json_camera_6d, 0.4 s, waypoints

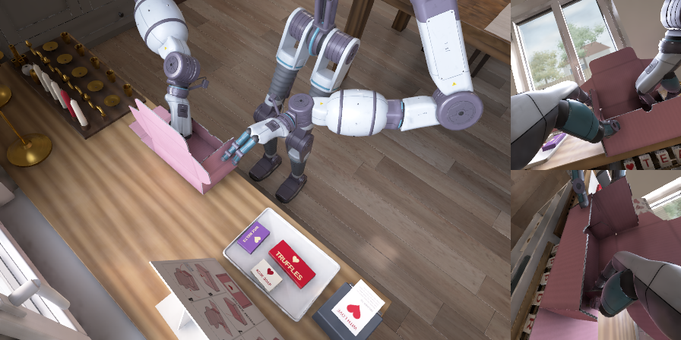R -281 -82 1154, -53 58 61, 34 81 -48, 0, tips 19 45 153, 28 62 154, 6 64 152. L -57 -43 1092, -66 67 33, 35 -11 93, 46, tips 62 -38 150, 28 -127 154, 6 -81 155. Camera 1720, 6 -55 -83
{"right": {"position": [-0.281, -0.082, 1.154], "rotation": [0.776, 0.048, 0.629, 0.338, 0.811, -0.478], "gripper": 0.000, "thumb": [0.019, 0.045, 0.153], "index": [0.028, 0.062, 0.154], "middle": [0.006, 0.064, 0.152]}, "left": {"position": [-0.057, -0.043, 1.092], "rotation": [-0.659, -0.734, 0.161, 0.353, -0.114, 0.929], "gripper": 0.046, "thumb": [0.062, -0.038, 0.150], "index": [0.028, -0.127, 0.154], "middle": [0.006, -0.081, 0.155]}}

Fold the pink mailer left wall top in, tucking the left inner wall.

{"right": {"position": [-0.283, -0.078, 1.168], "rotation": [0.779, 0.034, 0.626, 0.337, 0.818, -0.465], "gripper": 0.000, "thumb": [0.024, 0.068, 0.145], "index": [0.029, 0.049, 0.148], "middle": [0.006, 0.061, 0.151]}, "left": {"position": [-0.072, -0.035, 1.092], "rotation": [-0.458, -0.858, 0.232, 0.585, -0.095, 0.806], "gripper": 0.030, "thumb": [0.064, -0.042, 0.148], "index": [0.028, -0.127, 0.154], "middle": [0.006, -0.081, 0.155]}}
